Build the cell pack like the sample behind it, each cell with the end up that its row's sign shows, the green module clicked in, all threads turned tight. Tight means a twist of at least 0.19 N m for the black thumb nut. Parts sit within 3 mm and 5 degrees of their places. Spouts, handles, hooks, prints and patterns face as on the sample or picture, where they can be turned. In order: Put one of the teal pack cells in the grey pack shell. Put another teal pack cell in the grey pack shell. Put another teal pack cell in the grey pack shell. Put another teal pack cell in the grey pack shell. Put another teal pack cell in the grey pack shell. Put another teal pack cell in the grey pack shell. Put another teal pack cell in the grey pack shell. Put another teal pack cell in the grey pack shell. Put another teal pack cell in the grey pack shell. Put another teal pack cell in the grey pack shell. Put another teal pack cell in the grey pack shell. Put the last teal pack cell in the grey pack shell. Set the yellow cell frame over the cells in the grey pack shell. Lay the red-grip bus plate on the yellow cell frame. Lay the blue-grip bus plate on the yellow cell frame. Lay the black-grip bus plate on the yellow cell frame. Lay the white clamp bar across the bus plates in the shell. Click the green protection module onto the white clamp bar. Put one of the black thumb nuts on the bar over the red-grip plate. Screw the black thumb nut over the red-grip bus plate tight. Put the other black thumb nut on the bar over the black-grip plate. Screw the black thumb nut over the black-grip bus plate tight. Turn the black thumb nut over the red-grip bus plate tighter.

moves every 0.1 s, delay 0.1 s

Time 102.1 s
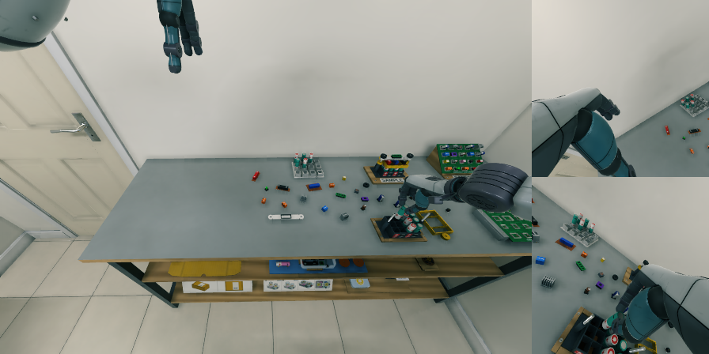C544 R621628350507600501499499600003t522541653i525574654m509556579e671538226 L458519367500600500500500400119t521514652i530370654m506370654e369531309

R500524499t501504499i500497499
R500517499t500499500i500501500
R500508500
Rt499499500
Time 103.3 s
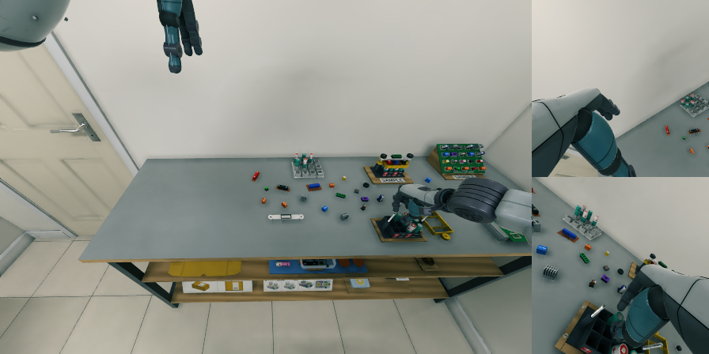C544 R621637350507600501499499600011t522536653i524580655m509554585e671542229 L458519367500600500500500400119t521514652i530370654m506370654e369531309

R497478504500499500500m500501505
R493472507500498500500t500497500i499503500m500500503
R486475514500496500500m500500503
R478483522500494500500
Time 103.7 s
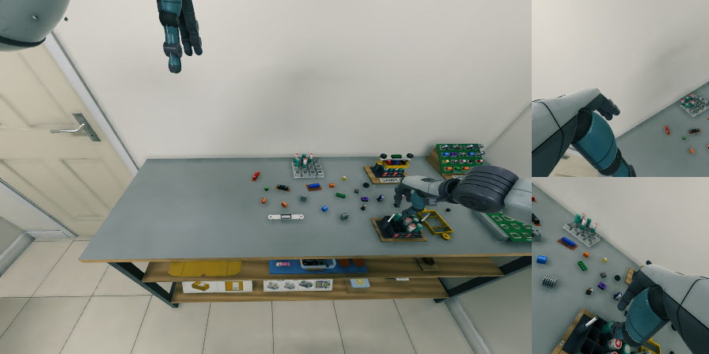C544 R619628352507600502497498600013t521534653i523582655m509554592e671541228 L458519367500600500500500400119t521514652i530370654m506370654e369531309

R469492530500492500500e494526530
R463496536500491500500e490531539
R460499539500490500500
R459501539500490500500
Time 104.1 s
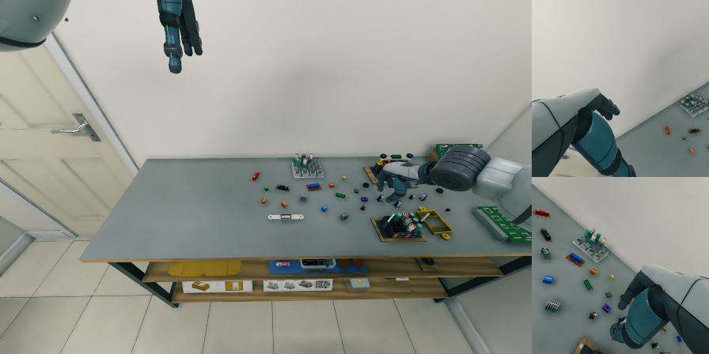C544 R605625365506600502486499599016t521533653i523583655m509554593e668551240 L458519367500600500500500400119t521514652i530370654m506370654e369531309

R459500539500490500500
R459499539500489500500
R459500538500489500500
R459500538500490500500e474520545
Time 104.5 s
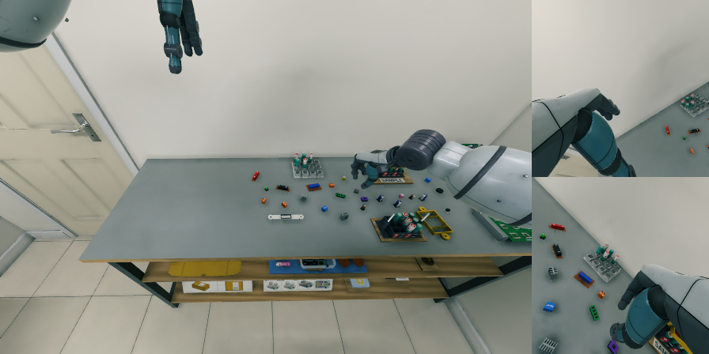C544 R589625381506600502471500596016t521533653i523584655m509554593e660564259 L458519367500600500500500400119t521514652i530370654m506370654e369531309

R459500539501490500500e472516545
R459499539501490500500
R459500538501490500500
R459499538501489500500
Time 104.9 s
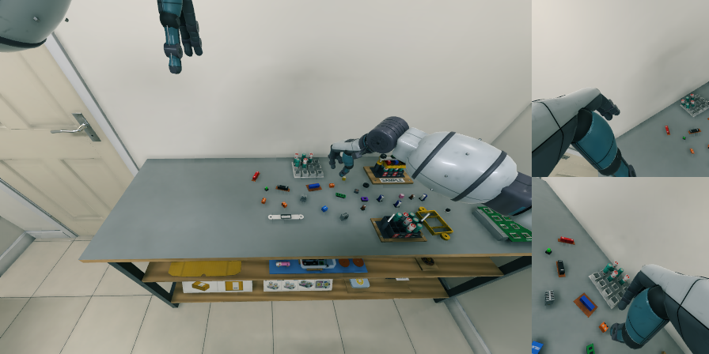C544 R571625397505600503457500590016t521533653i523584655m509554593e649572278 L458519367500600500500500400119t521514652i530370654m506370654e369531309

R459500539500489500500
R459500539500490500500
R459500539501490500500
R460500537501490500500e460500537
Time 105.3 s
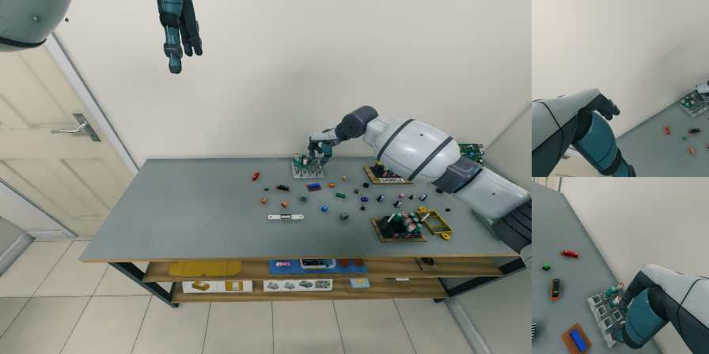C544 R554625414505600503443500582016t521533653i523584655m509554593e633576296 L458519367500600500500500400119t521514652i530370654m506370654e369531309

R464501533501491500500
R470502529501493500500
R480506519501495500500
R490508510
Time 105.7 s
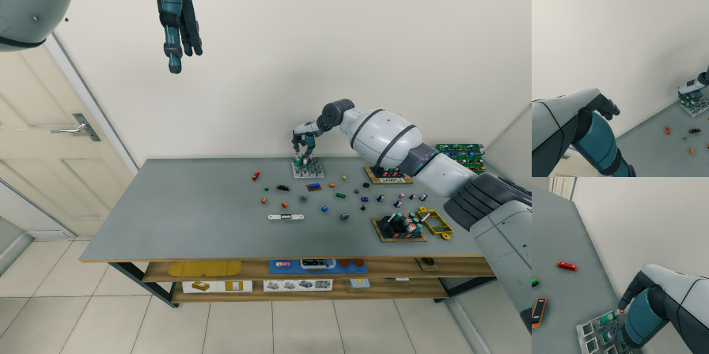C544 R540626427504600504434500575016t521533653i523584655m509554593e617576310 L458519367500600500500500400119t521514652i530370654m506370654e369531309

R497506503501499500500
hold
R501500499500500500500
hold
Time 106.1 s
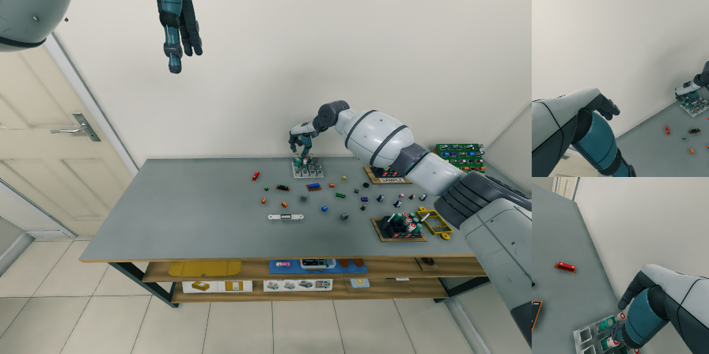C544 R539627429504600505432500574016t521533653i523584655m509554593e613577312 L458519367500600500500500400119t521514652i530370654m506370654e369531309

R500501500
R500506500
R500511500
R500518500
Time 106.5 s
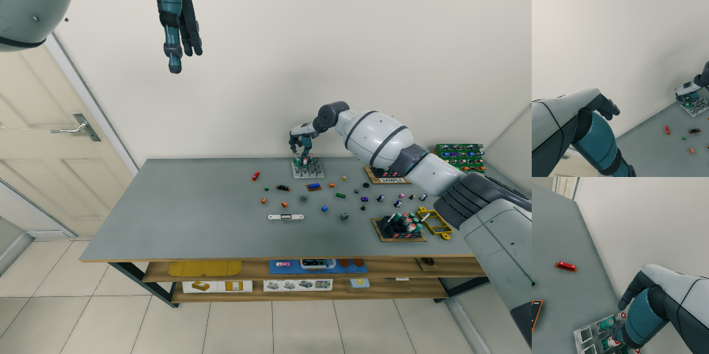C544 R539629429505600504433500574016t521533653i523584655m509554593e613578312 L458519367500600500500500400119t521514652i530370654m506370654e369531309

R500521500t500502500i500499500
R500520500t500505500i501495500
R500515500t500508500i501492500
R500508500i501492500
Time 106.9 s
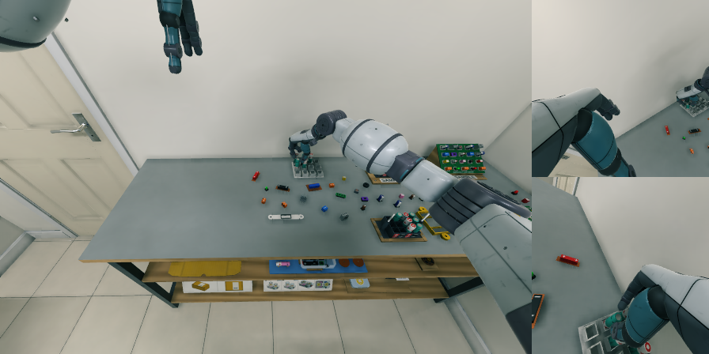C544 R539637429504600504433500574012t521535653i523581655m509554593e612581311 L458519367500600500500500400119t521514652i530370654m506370654e369531309

R500503500t500503499i500496499m500500499
Rt500499500i500499500m500501500
Rt501503499i501495499m500500499
Rt501510497i502489497m500500496
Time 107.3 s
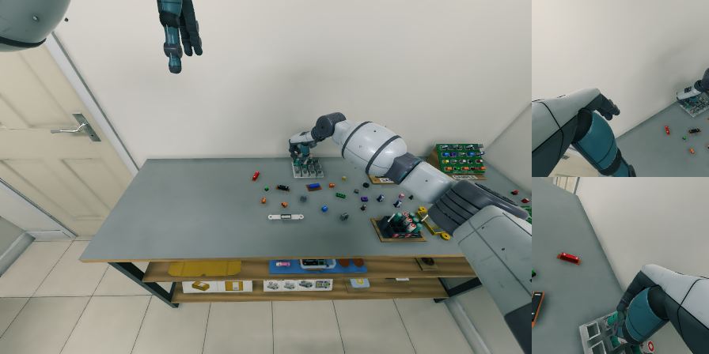C544 R539638429505600504433500574006t521539653i524576655m509554593e611582311 L458519367500600500500500400119t521514652i530370654m506370654e369531309

Rt501516496i502484495
R500499500t501515496i502486495m500500496
R500493500m500500496
R500486500m500500496
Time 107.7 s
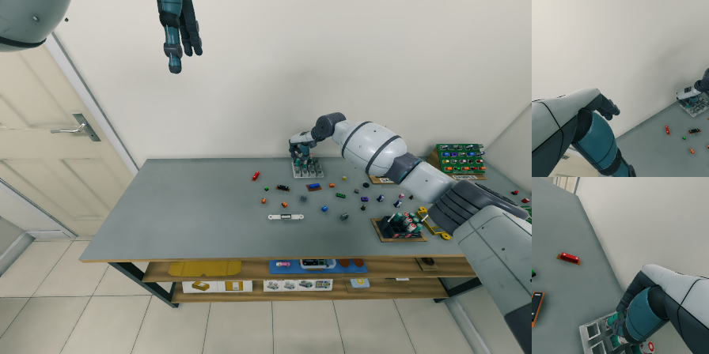C544 R539638429505600504433500574003t521541652i524574654m509554588e611582311 L458519367500600500500500400119t521514652i530370654m506370654e369531309

R501475499m500500496e506487502
R503468497500501500500t502514496m500500496e509484501
R509465492500502500500e515485497
R513469486500503500500m500500496e521488491
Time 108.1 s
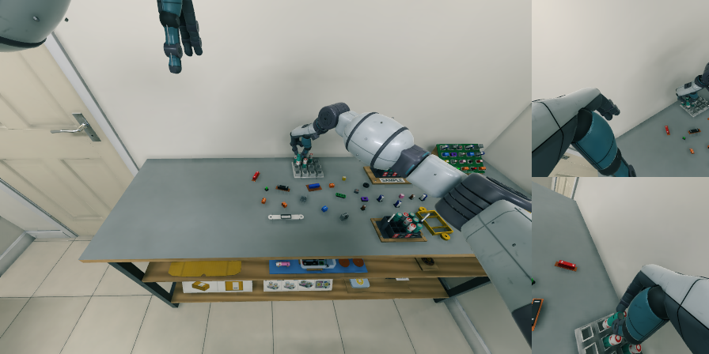C544 R540627428505600505433499575003t521541652i524574654m509555583e614578311 L458519367500600500500500400119t521514652i530370654m506370654e369531309

R520477478500505500500
R526481473500506500500
R533487466499508500500m500501498
R537490461499509501500
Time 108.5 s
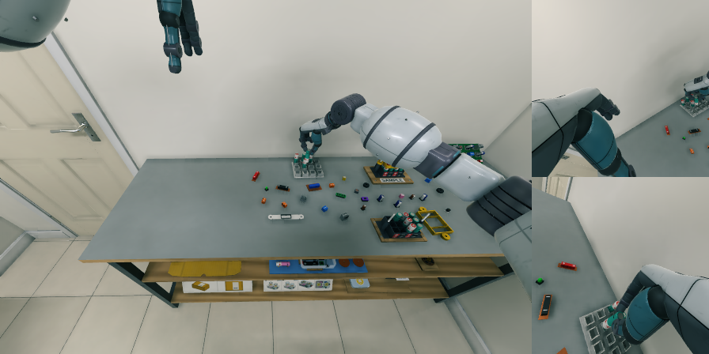C544 R548618418505600505439499579003t521541652i524574654m509555580e625574305 L458519367500600500500500400119t521514652i530370654m506370654e369531309

R539493457499510501500
R540494457499510500500e541489458
R540494457499510500500e538485458
R540493457499510500500
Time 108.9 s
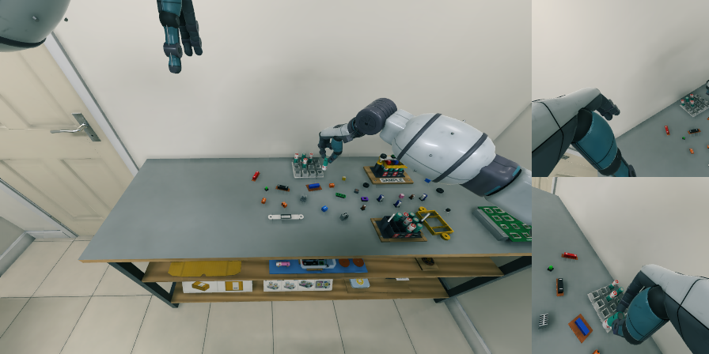C544 R564614401506600504451499587004t521541652i524574654m509556579e642571288 L458519367500600500500500400119t521514652i530370654m506370654e369531309

R539494457499510500500
R540494457499510500500
R540494458499510500500
R540493458499510500500
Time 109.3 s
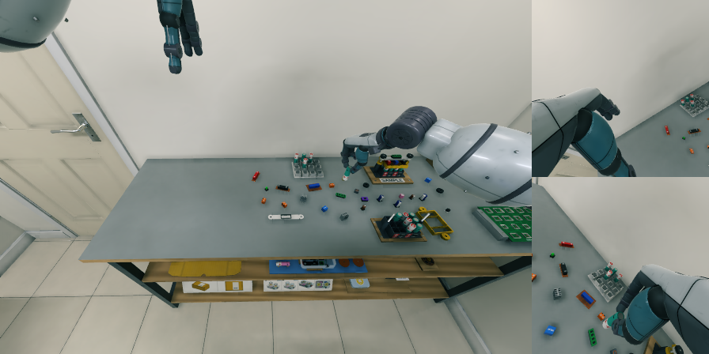C544 R581612383506600503464499593004t521541652i524574654m509556579e656564269 L458519367500600500500500400119t521514652i530370654m506370654e369531309

R539494458499510500500
R539494458499510500500
R540494457499510500500
R540494457499510500500
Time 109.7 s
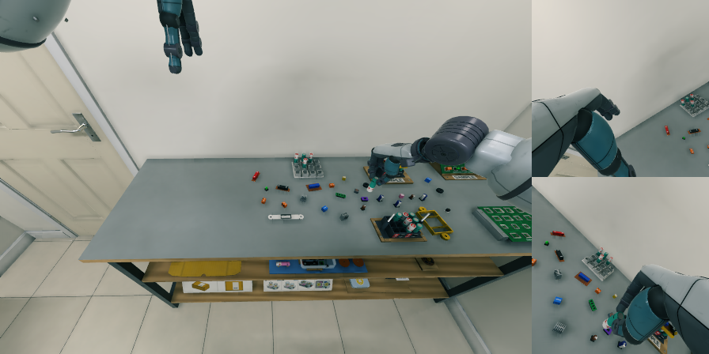C544 R597609365506600502478499598004t521541652i524574654m509556579e666553248 L458519367500600500500500400119t521514652i530370654m506370654e369531309

R539495458499510500500
R537498460499509500500
R533503465499508500500
R527509471500507501500
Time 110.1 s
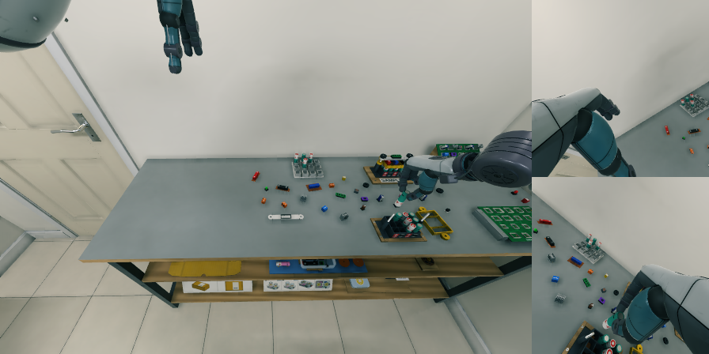C544 R613608347507600501492499600004t521541652i524574654m509556579e671536226 L458519367500600500500500400119t521514652i530370654m506370654e369531309

R520519479500505501500
R514526485499503500500e500495488
R508525492
R503518498
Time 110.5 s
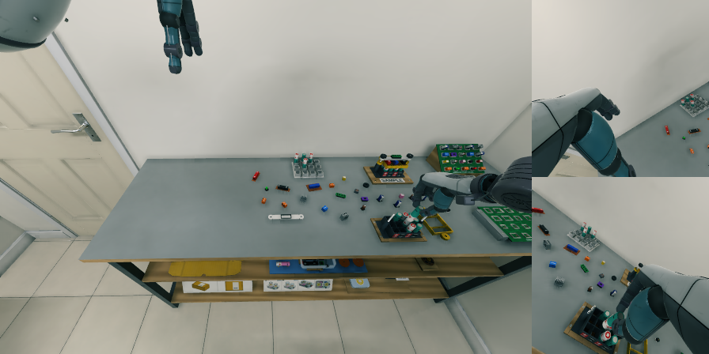C544 R621616339506600500498500600004t521541652i524574654m509556579e671528216 L458519367500600500500500400119t521514652i530370654m506370654e369531309

R501509500500501500500
hold
hold
R499500500
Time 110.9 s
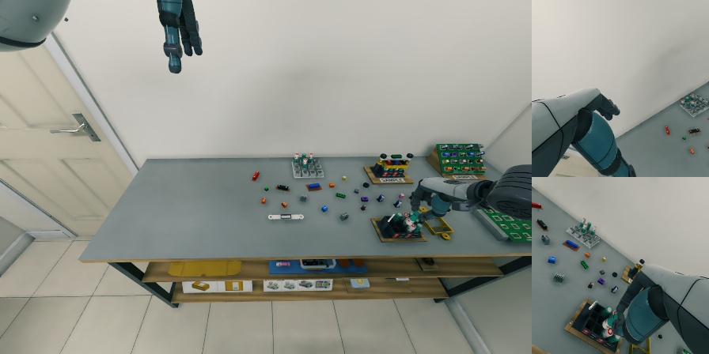C544 R621619339506600500499500600004t521541652i524574654m509556579e671529216 L458519367500600500500500400119t521514652i530370654m506370654e369531309

hold
hold
hold
hold
R500500500
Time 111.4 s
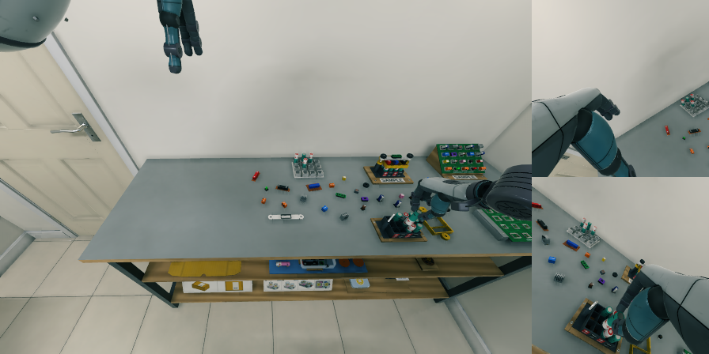C544 R621619339506600500499500600004t521541652i524574654m509556579e671529216 L458519367500600500500500400119t521514652i530370654m506370654e369531309

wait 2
R499506499t503514496
R499513498
R499521498
R500526500
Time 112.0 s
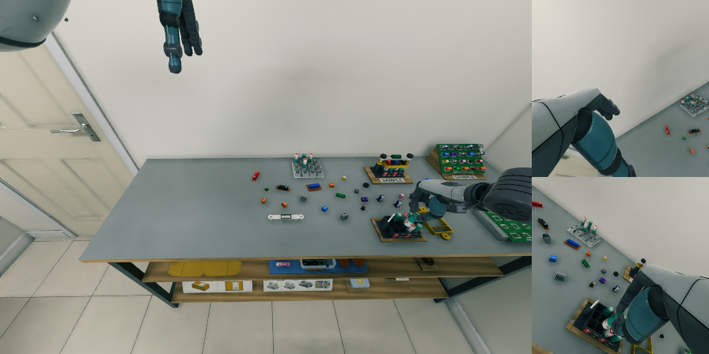C544 R621622338506600500499500600004t522541653i524574654m509556579e671529217 L458519367500600500500500400119t521514652i530370654m506370654e369531309

R500530501
R500530500t502511497i502490497
R500524500t501504499i501497499
R500516499t500499500i500501500
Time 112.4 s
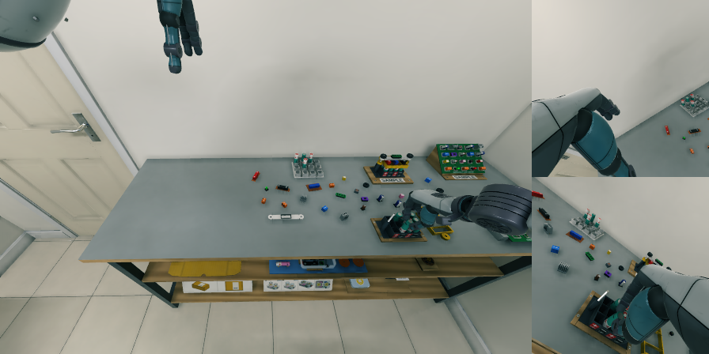C544 R621634338506600500499500600004t522541653i524574654m509556579e671533221 L458519367500600500500500400119t521514652i530370654m506370654e369531309

R500508499
Rt500499500
R500500501t500499500i499500500
Rt500497500i499503500
